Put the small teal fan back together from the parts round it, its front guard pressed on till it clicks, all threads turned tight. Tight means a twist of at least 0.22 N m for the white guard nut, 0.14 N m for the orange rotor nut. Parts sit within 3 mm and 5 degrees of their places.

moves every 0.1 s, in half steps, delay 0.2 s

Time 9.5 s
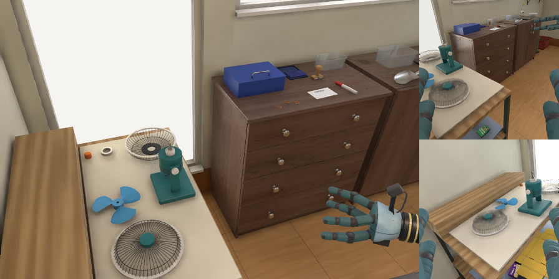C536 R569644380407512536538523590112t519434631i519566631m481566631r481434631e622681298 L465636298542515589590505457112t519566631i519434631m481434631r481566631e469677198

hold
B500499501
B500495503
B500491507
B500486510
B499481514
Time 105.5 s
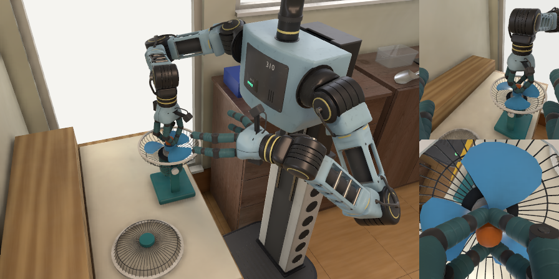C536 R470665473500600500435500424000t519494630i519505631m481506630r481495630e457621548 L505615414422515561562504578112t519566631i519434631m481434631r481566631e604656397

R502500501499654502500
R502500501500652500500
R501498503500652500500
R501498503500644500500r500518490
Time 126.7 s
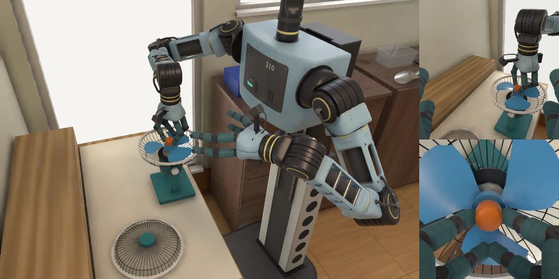C536 R472666477500600500410500543018t518483629i519517630m481505626r481495626e459625552 L505615414422515561562504578112t519566631i519434631m481434631r481566631e604656397

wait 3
R502500501500508500500
R504500501500518500500
R504500500498524499500
R504500500498526499500
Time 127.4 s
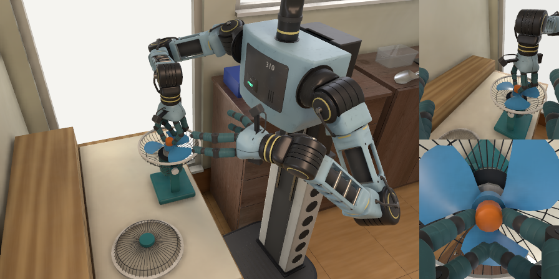C536 R472666477500600500410500543018t518483629i519517630m481505626r481496626e459625551 L505615414422515561562504578112t519566631i519434631m481434631r481566631e604656397

R504500500498526499500
R504500500500526500500
R504500500500528500500
R504500500500528500500
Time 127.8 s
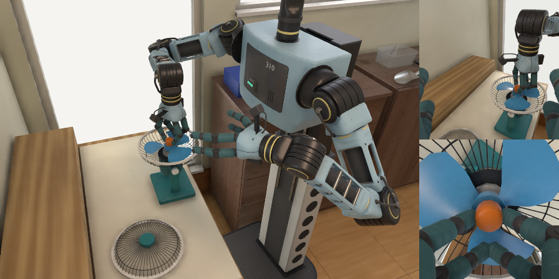C536 R472666477500600499416500554018t518483629i519517630m481505626r481496626e459625551 L505615414422515561562504578112t519566631i519434631m481434631r481566631e604656397

R504500500500528500500
R504500500500528500500
R504500500501528498500
R504500500499526497500
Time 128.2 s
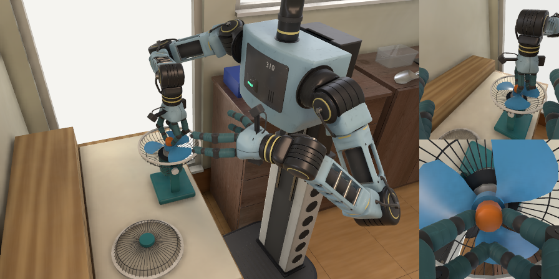C536 R473666477499600500427500568018t517483629i519517630m481505626r481496626e459626550 L505615414422515561562504578112t519566631i519434631m481434631r481566631e604656397

R504500500498518499500
hold
R502500501500506500500
hold
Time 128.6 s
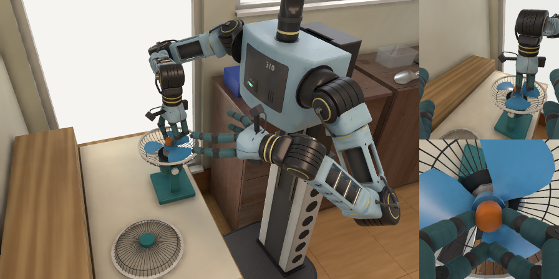C536 R473666476500600500437500577018t517483629i519517630m481505626r481496626e459627550 L505615414422515561562504578112t519566631i519434631m481434631r481566631e604656397

hold
Rt503535478i499451458
Rt502519491i499470484m500478486r500521486
R503496503t499500500i500499500m500501500r500501500
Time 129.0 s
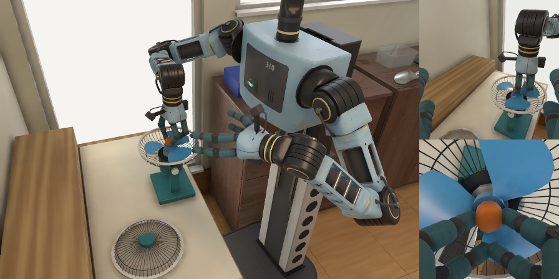C536 R473666476499600500437500578018t517483629i519517630m481505626r481496626e459627549 L505615414422515561562504578112t519566631i519434631m481434631r481566631e604656397

Rt500498500i500502500m500502500r500498500
Rt500496500i500504500m500504500r500496500
Rt501492501i500508500m500512502r500487502
Rt501490501i500508500m500515503r500484503
R500498500t502495501i500505500m500514503r500485503
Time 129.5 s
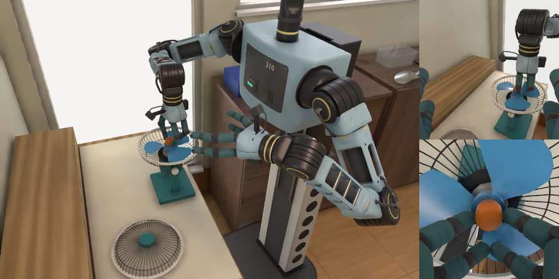C536 R474665476500600500438500579026t516479630i519521631m481509627r481492627e459627550 L505615414422515561562504578112t519566631i519434631m481434631r481566631e604656397

Rt501500500m500510502r500490502
R500496500m500506501r500494501
R501488503t501501500m500504501
R500474500
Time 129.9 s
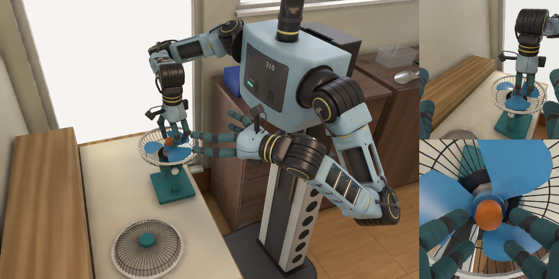C536 R473665476500600500439500579038t518473631i519527631m481524630r481476630e459627549 L505615414422515561562504578112t519566631i519434631m481434631r481566631e604656397

R493454491497494501500e486462486
R480440473494486504500t500495500i500505500m500506500r500494500e481452478
R455452443489472511500r500494501e481456461
R433476413485458516500
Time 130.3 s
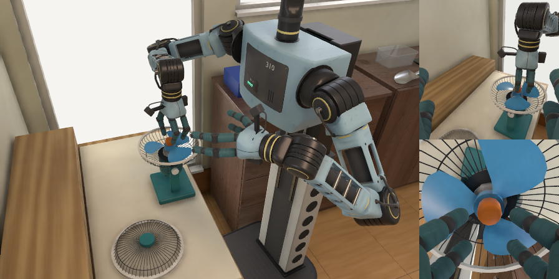C536 R473660475499600499437500578038t519473631i519527631m481527631r481474630e458625549 L505615414422515561562505578112t519566631i519434631m481434631r481566631e604656397

R414494393483448522500
R408502386482444525500
R415504395484448526500
R427504410485456522500
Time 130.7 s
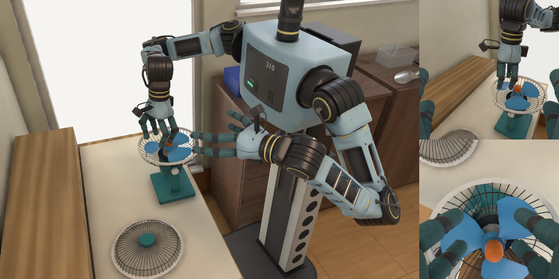C536 R461656460492599490420500561047t519468631i519532631m481532631r481469631e455619541 L505615414422515561562504578112t519566631i519434631m481434631r481566631e604656397

R446502435489468517500
R465502457491478514500
R481500478
R492500493
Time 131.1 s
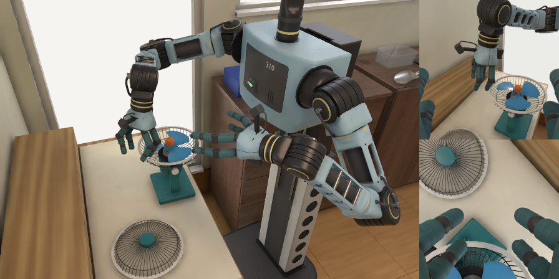C536 R449657445485597481408494540047t519468631i519532631m481532631r481469631e455619531 L505615414422515561562504578112t519566631i519434631m481434631r481566631e604656397

hold
hold
B500501500
B500508499
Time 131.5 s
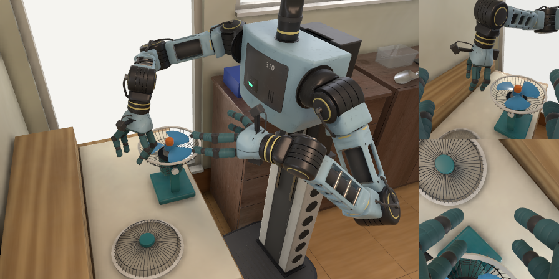C536 R448657443483596478407492537047t519468631i519532631m481532631r481469631e455619530 L505615414422515561562504578112t519566631i519434631m481434631r481566631e604656397

B500520497
B500534495
B500545494
B500552493
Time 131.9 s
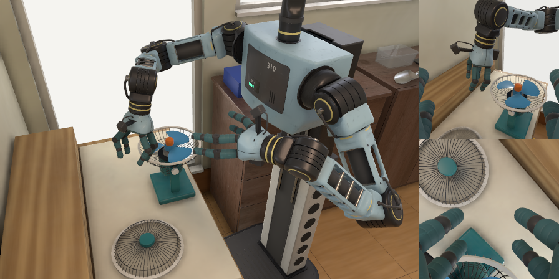C536 R449657440483596478408492537047t519468631i519532631m481532631r481469631e457619527 L506615411423516562563505578112t519566631i519434631m481434631r481566631e605656393

B500553493
B500549493
R497500507500500500500 B500540494
R496500509 B500527496
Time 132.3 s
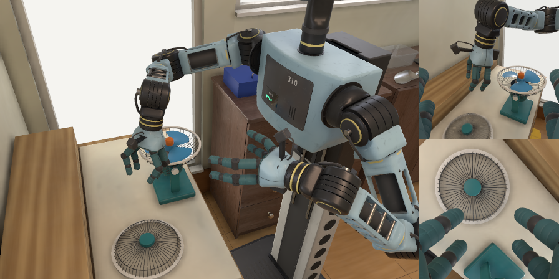C536 R459657422482596479408492539047t519468631i519532631m481532631r481469631e467619511 L516615391424515563564504576112t519566631i519434631m481434631r481566631e613656374

B500513498
hold
hold
hold
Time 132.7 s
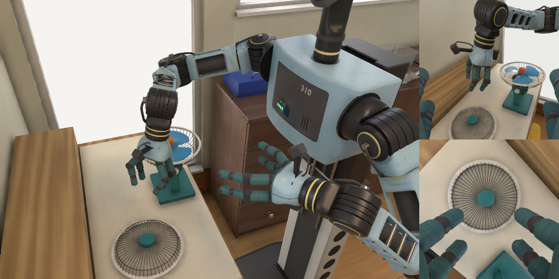C536 R463657414482596479409491540047t519468631i519532631m481532631r481469631e474619502 L520615383425515564565504576112t519566631i519434631m481434631r481566631e617656362

hold
hold
hold
hold
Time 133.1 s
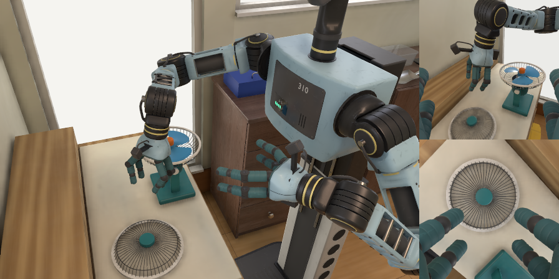C536 R463657415482596479409492540047t519468631i519532631m481532631r481469631e474619502 L519615384425515564565505576112t519566631i519434631m481434631r481566631e617656363

hold
hold
hold
hold
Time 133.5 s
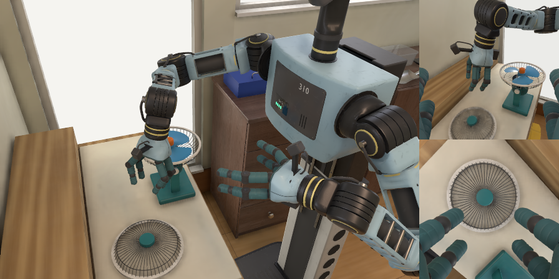C536 R463657415482596479409492540047t519468631i519532631m481532631r481469631e474619502 L519615384425515564565504576112t519566631i519434631m481434631r481566631e617656363

R500508500501500498500
R499522497503500497500
R496544494507500494500
R493564491512500492500
R492582488515500489500
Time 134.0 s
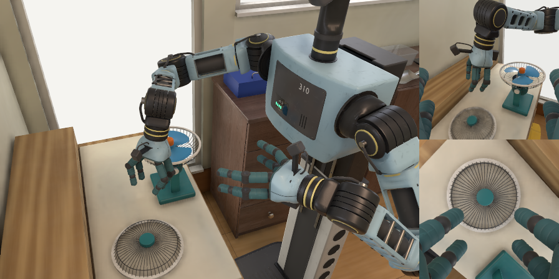C536 R463658415483596480409492540047t519468631i519532631m481532631r481469631e474619501 L520615384425515564565504576112t519566631i519434631m481434631r481566631e617656363

R491590484516500487500
R491594484516500487500
R490594486514500486500
R492590486513500488500
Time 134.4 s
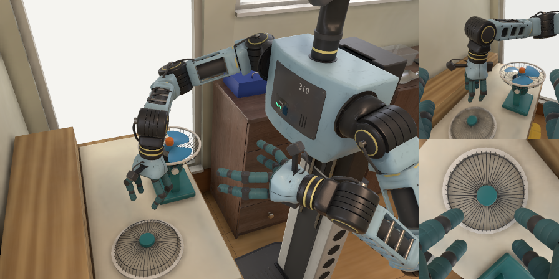C536 R461671412489599488408495540047t519468631i519532631m481532631r481469631e475623495 L519615384425515564565504576112t519566631i519434631m481434631r481566631e617656363

R492584488513500488500
R495566492512500492500
R496546494507500494500
R499524497
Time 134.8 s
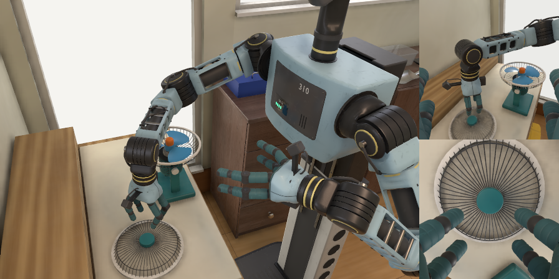C536 R460686410497600497408499539047t519468631i519532631m481532631r481469631e479628486 L519615384425515564565504576112t519566631i519434631m481434631r481566631e617656363

R500510500500500500500
hold
hold
hold
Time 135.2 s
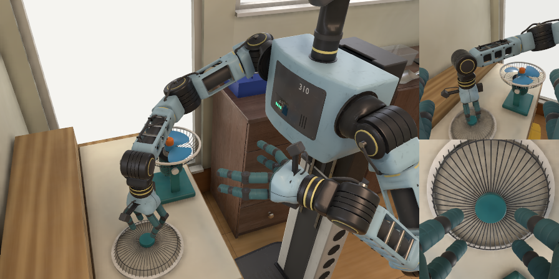C536 R459693409500600500408500539047t519468631i519532631m481532631r481469631e481629482 L520615384425515564565504576112t519566631i519434631m481434631r481566631e617656363

R499510502e500496494
R498524499
R498544499
R499558497
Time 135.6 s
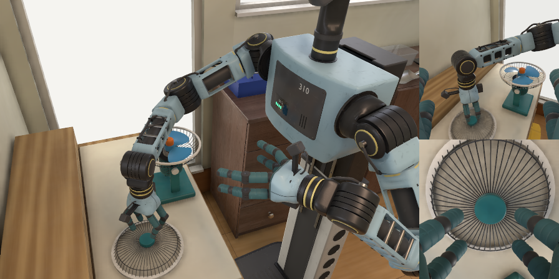C536 R459694409500600500408500539047t519468631i519532631m481532631r481469631e481629482 L520615384425515564565504576112t519566631i519434631m481434631r481566631e617656363

R498558499
R499546502
R499526502
hold
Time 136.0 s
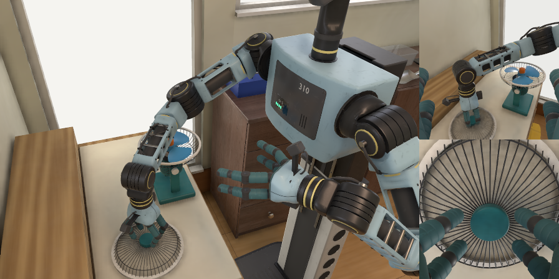C536 R459703408500600500408500539047t519468631i519532631m481532631r481469631e484632479 L519615384425515564565504576112t519566631i519434631m481434631r481566631e617656363

hold
Rt500505500i500495500m500495500r500505499
hold
Rt500505500m500495500r500505500
Rt500505500i500496500m500495500r500505500
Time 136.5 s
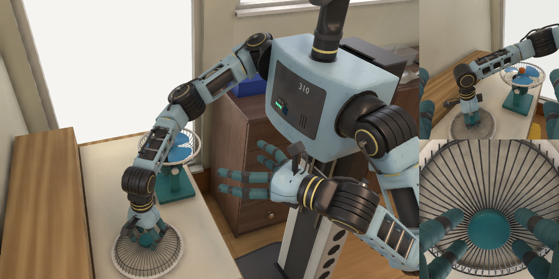C536 R458705408500600500408500539046t519469631i519531631m481531631r481469631e485633478 L520615384425515564565504576112t519566631i519434631m481434631r481566631e617656363

Rt500504500i500495500m500495500r500504500
Rt500504500m500495500r500505500
Rt500504500i500496500m500495500r500505500
Rt500504500i500496500m500495500r500505500
